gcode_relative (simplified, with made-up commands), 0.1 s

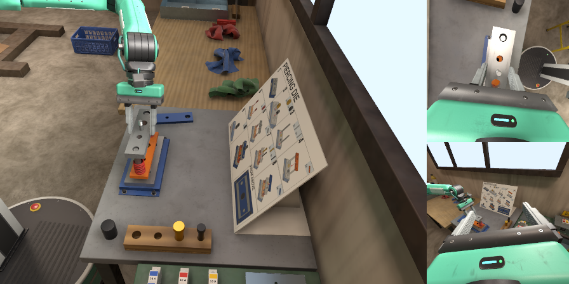R 451 -311 411, 77 62 -15, 63 -77 11, 110. L 559 58 142, 3 -41 -91, -100 -7 1, 48. Camera 785 -515 671, -4 72 -69, 99 11 5

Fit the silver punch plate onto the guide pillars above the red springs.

T2 G91 G1 X-0.8 Y0.4 Z-7.6 A0.0 B0.0 C0.0 S37.7
